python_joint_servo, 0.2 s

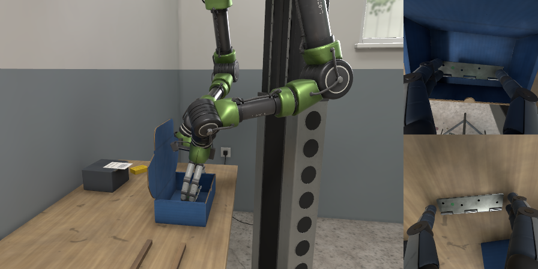R joints -48 -33 104 -42 -71 -81, 233 -151 20, 1 4 -100, -81 59 1, 126, tips 0 -75 146, 12 74 147, -12 74 147. L joints -8 -26 106 41 -88 60, 288 108 61, 18 -11 -98, -50 -87 0, 98, tips 0 56 146, 12 -59 147, -12 -59 147. Torso joints 834. Base. Camera 537 850 396, -34 -91 -22, -94 35 0
right.servo_j([-0.841, -0.575, 1.817, -0.727, -1.232, -1.406])
right.gripper.move(0.126)
right.move_thumb(0.000, -0.075, 0.146)
right.move_index(0.012, 0.074, 0.147)
right.move_middle(-0.012, 0.074, 0.147)
left.servo_j([-0.138, -0.446, 1.856, 0.719, -1.540, 1.042])
left.gripper.move(0.098)
left.move_thumb(0.000, 0.056, 0.146)
left.move_index(0.012, -0.059, 0.147)
left.move_middle(-0.012, -0.059, 0.147)
torso.move(0.834)
base.move(0.000, 0.000, 0.000)

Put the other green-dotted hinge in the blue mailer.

right.servo_j([-0.843, -0.565, 1.785, -0.732, -1.216, -1.388])
left.servo_j([-0.117, -0.451, 1.784, 0.718, -1.497, 0.976])
left.gripper.move(0.083)
left.move_thumb(0.000, 0.032, 0.146)
left.move_index(0.012, -0.038, 0.148)
left.move_middle(-0.012, -0.038, 0.148)
